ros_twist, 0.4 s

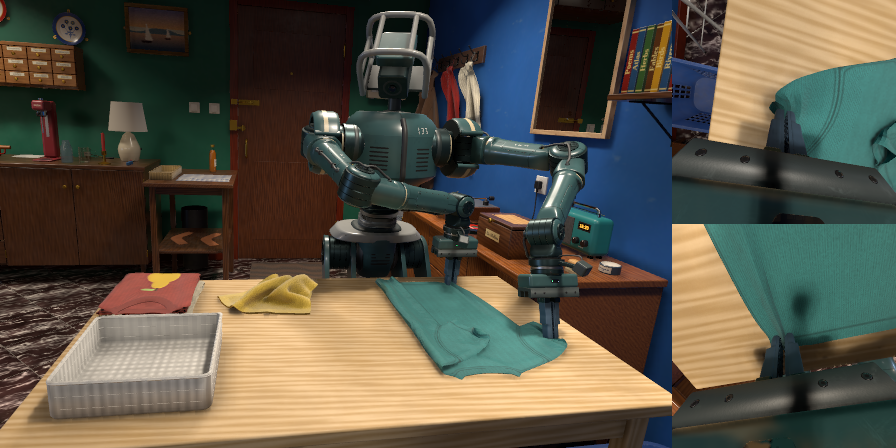R 276 123 815, 0 0 -100, 1 -100 0, 5. L 586 205 817, 33 0 -94, 0 -100 0, 3. Base. Camera 1334 -399 1229, -96 18 -23, 17 98 5

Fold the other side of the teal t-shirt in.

right_twist: {linear: {x: 0.001, y: -0.005, z: 0.019}, angular: {x: 0.16, y: 0.00, z: -0.01}}
right_gripper: {position: 0.007}
left_twist: {linear: {x: -0.002, y: -0.011, z: 0.055}, angular: {x: 0.06, y: -0.02, z: 0.00}}
left_gripper: {position: 0.000}
cmd_vel: {linear: {x: 0.000, y: 0.000}, angular: {z: 0.000}}
